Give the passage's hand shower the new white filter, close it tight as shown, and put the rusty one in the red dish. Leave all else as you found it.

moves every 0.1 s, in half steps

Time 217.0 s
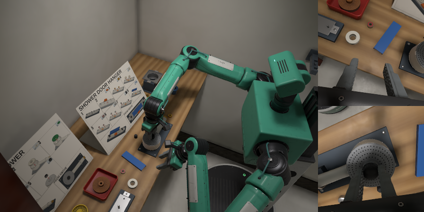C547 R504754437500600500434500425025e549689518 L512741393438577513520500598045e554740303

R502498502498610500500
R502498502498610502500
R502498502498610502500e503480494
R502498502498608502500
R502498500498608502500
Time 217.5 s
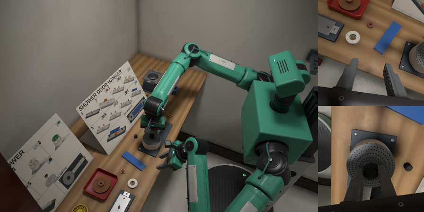C547 R504754437501600500401501517025e550685517 L512741393438577513520500598045e554740303

R500498500498610502500
R500498502498610502500e505476489
R500498502500610502500
R500498502500610502500
R500498502500610502500
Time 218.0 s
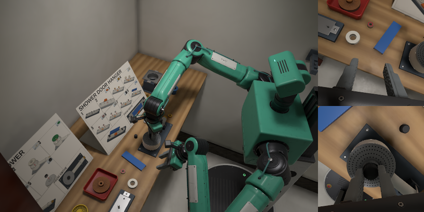C547 R504755437501600500463500593025e552679515 L512741393438577513520500598045e554740303

R500498502500610502500
R500498502500610502500e508472483
R500498502500610502500
R500498502500608502500
R500498502500608502500
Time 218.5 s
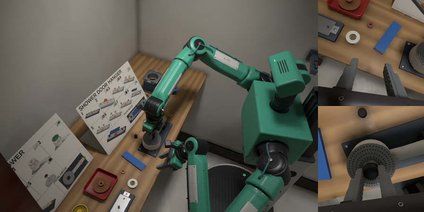C547 R505755437500600500559500581025e554672511 L512741393438577513520500598045e554740303

R500498502500610502500
R500498502498610502500e511468474
R501498504498610502500
R501498504498610502500
R501496504498602502500
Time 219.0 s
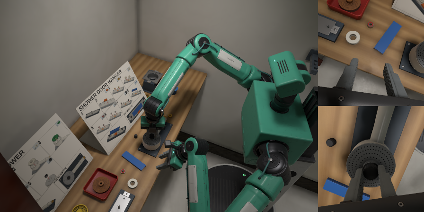C547 R504755437501600500600499492025e557663505 L512741393438577513520500598045e554740303

R501496504500564502500
hold
R501496504500504502500
hold
hold
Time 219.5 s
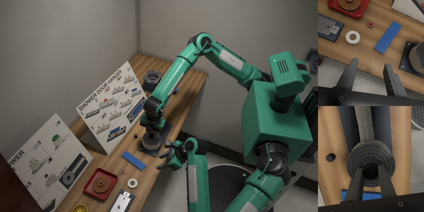C547 R504755437501600500593499463025e558661503 L512741393438577513520500598045e554740303

R501496504502454502511
R501498504502408502500
R502498502500390502500
R504500499500390500500
R504498501502390500500
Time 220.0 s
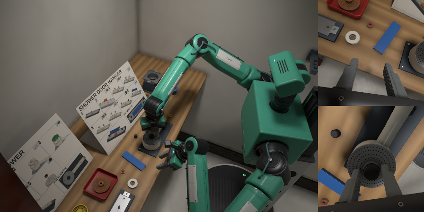C547 R504755437500600500594500535036e555667509 L512741393438577513520500598045e554740303

R502498500502390500500
R502498502500390500500
R502500502500392500500
R502500502500392502500e491526509
R502498502502390502500
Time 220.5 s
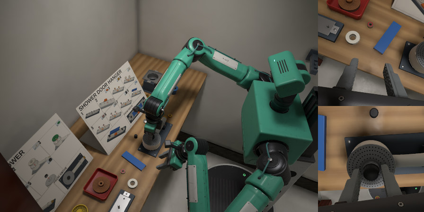C547 R504755437500600500519500598036e553675513 L512741393438577513520500598045e554740303

R502496502502390500500
R502500502500390500500
R502500502500390500500
R504500501502390500500
R502498502502392500500
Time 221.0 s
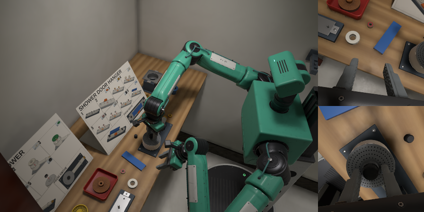C547 R504755437500600500426500567036e551682516 L512741393438577513520500598045e554740303

R502498502500392500500e494520503
R502498502500390500500
R502498502500390500500
R502498500502390500500
R502498502502390500500
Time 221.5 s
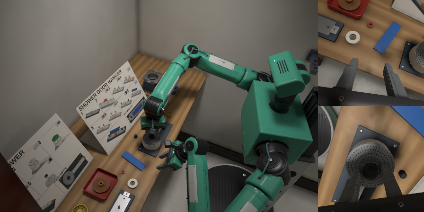C547 R504754437500600500404500472036e550688518 L512741393438577513520500598045e554740303

R504500499500390500500
R504498501500390500500
R502498502502390500500e495514497
R502498502502392500500
R502498502502392500500
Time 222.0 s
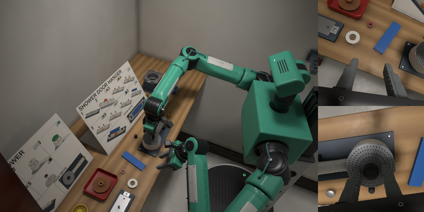C547 R504754437500600500473500404036e549692519 L512741393438577513520500598045e554740303

R502500502500406500464
R502500502500480500500
R502498502500562500500
R502498502500602500500e504484497
R502498502500610500500
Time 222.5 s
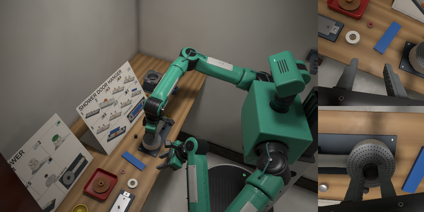C547 R504755437500600500470500405025e549692519 L512741393438577513520500598045e554740303

R502498502498610500500
R502498502498610502500
R502498502498610502500e504482497
R502498502498610502500
R502498502498610502500
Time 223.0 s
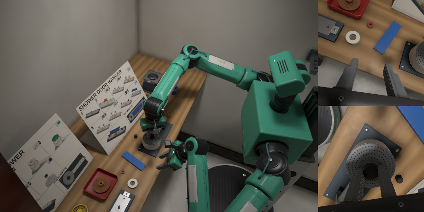C547 R504755437501600500403501476025e550688518 L512741393438577513520500598045e554740303

R502498502498608502500
R502498502498608502500e505476493
R502498502498610502500
R500498502498610502500
R500498502500610502500
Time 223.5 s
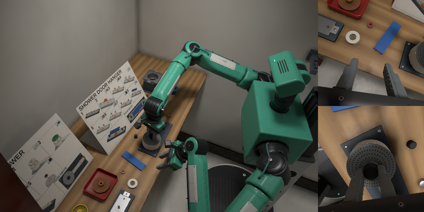C547 R504755437501600500428501570025e551682516 L512741393438577513520500598045e554740303

R500498502500610502500
R500496502500610502500
R500496502500610502500e506472485
R500496502500610502500
R500496502500608502500
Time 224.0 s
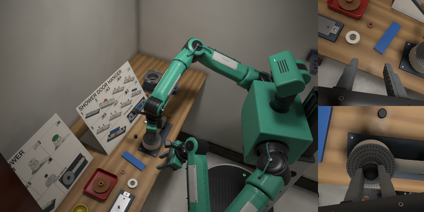C547 R504755437501600500522500598025e552675513 L512741393438577513520500598045e554740303

R500496502500608502500
R500496502500610502500e509470479
R500496502500610502500
R500496502498610502500
R500496502498610502500
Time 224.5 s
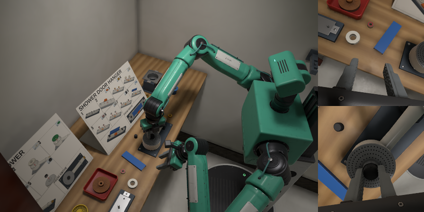C547 R504755437501600500595499533025e555668509 L512741393438577513520500598045e554740303

R500496502498610502500
R500496502498602502500e514468472
R501496504500564502500
R501496504500524502500
hold
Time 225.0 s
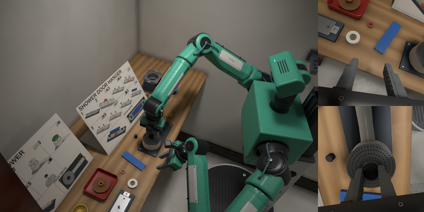C547 R504755437501600500593499464025e557662504 L512741393438577513520500598045e554740303

hold
R502498502500500500500
hold
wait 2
R503498504500452502512
R501496504500406502500
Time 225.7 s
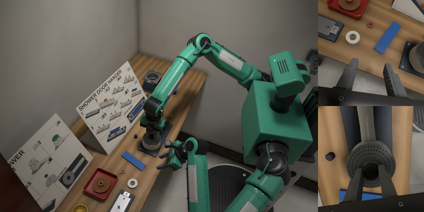C547 R504755437501600500597499476036e557663505 L512741393438577513520500598045e554740303

R503498504502390502500
R502498500502390500500
R504498499502390500500
R502498502500390500500
R502498502500390500500
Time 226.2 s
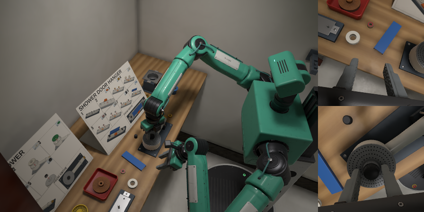C547 R504755437500600500571500571037e554671511 L512741393438577513520500598045e554740303

R502500502502390500500
R502500500502388500500
R502498500500388500500
R502498502500390500500e493524511
R503498504500390500500
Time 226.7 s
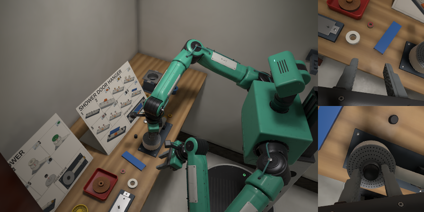C547 R504755437500600500476500597037e552679515 L512741393438577513520500598045e554740303

R504500501500390500500
R502500502500390500500
R502498502502390500500
R502498502502390500500
R504498501500388500500e496518503
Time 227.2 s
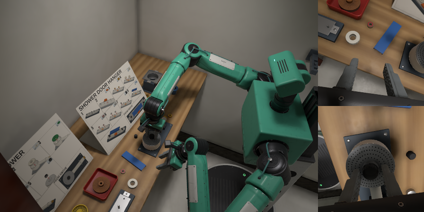C547 R504755437500600500404500529037e550685517 L512741393438577513520500598045e554740303

R502498502500388500500
R502498502500390500500
R502498500500390500500
R502498500500390500500
R502498502502390500500
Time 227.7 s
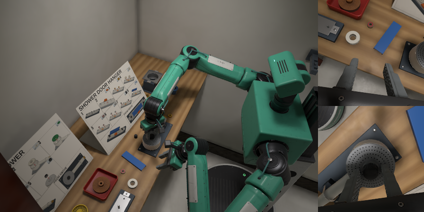C547 R504755437500600499426500433037e549690519 L512741393438577513520500598045e554740303

R504500501502390500500
R504498501500388500500e498510500
R502498502500388500500
R502498502502390500500
R502500502502390500500
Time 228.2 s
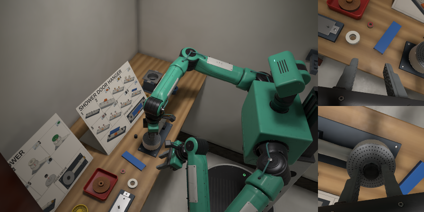C547 R504755437501600500519500402037e549694519 L512741393438577513520500598045e554740303

R502498502500404500464
R502498502500478500500
R502498502500560500500
R502498502500600502500
R502498502500608502500e501486496
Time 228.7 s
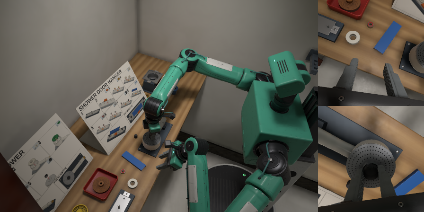C547 R504755437500600500518500402024e548695519 L512741393438577513520500598045e554740303

R502498502498606500500
R502498502498606500500
R502498502498606500500e501486496
R502498502498608502500
R502498502498608502500
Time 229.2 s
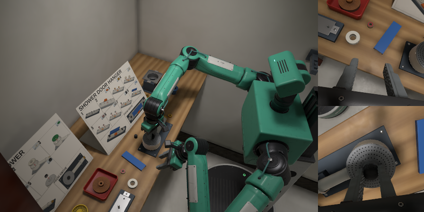C547 R504755437501600500427501431024e549690518 L512741393438577513520500598045e554740303

R502498502498606502500
R502498502498606502500e503482495
R502498502498606502500
R502498502498606502500
R502498502498606502500
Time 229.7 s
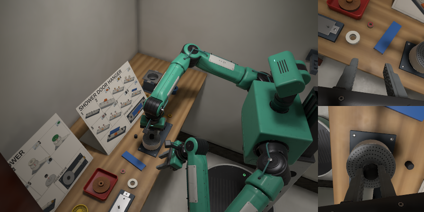C547 R504755437501600500403501523024e550686517 L512741393438577513520500598045e554740303

R500498502498608502500
R500498502500608502500e505476489
R500498502500606502500
R500498502500606502500
R500498502500606502500
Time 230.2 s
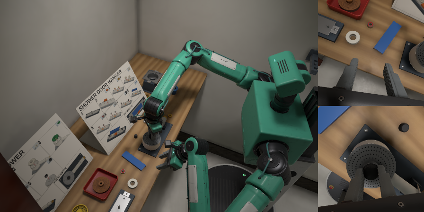C547 R504755437501600500466500594024e551680515 L512741393438577513520500598045e554740303

R500498502500606502500
R500498502500608502500e508472485
R500498502500606502500
R500498502500596502500
R500498502500586502500
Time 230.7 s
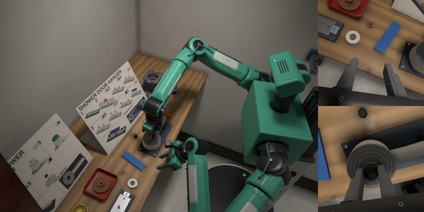C547 R504755437501600500557499582024e553674512 L512741393438577513520500598045e554740303

R500498502498574502500
R502498502498560502500
R502498502500536500500
R502498500500514500500
hold
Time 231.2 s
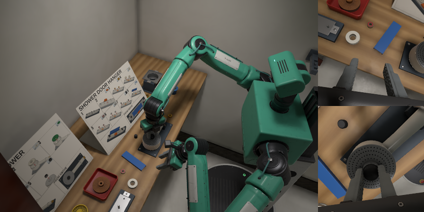C547 R504755437500600501585500552025e554670510 L512741393438577513520500598045e554740303

hold
R502498502500502500517
hold
hold
hold
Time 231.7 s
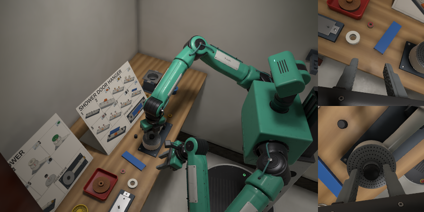C547 R504755437500600501586500552042e554670510 L512741393438577513520500598045e554740303

R504480501
R504450501
R515422506
R534406514
R547412520e536448527
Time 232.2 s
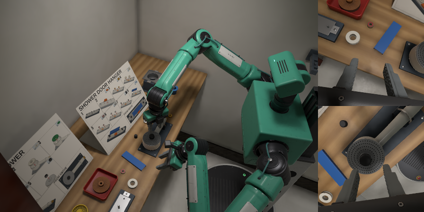C547 R509738439500600501586500552042e558663513 L512741393438577513520500598045e554740303

R549432522e534456530
R539460517e523474521
R519482507
L500498500
hold
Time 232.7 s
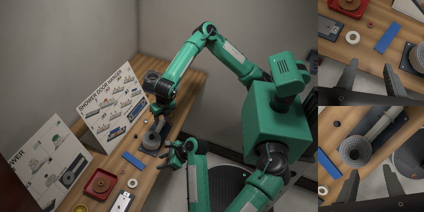C547 R515731441500600501586500552042e564656518 L512741393438577513520500598045e554740303

hold
hold
hold
hold
hold
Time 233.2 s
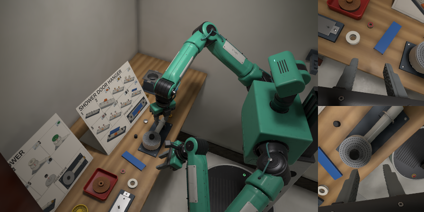C547 R515731441500600501586499552042e564656518 L512741393438577513520500598045e554740303

hold
hold
hold
hold
hold
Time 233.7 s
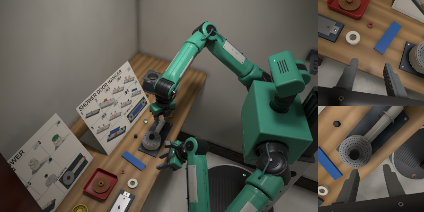C547 R515731441500600501586499552042e564656518 L512741393438577513520500598045e554740303

done
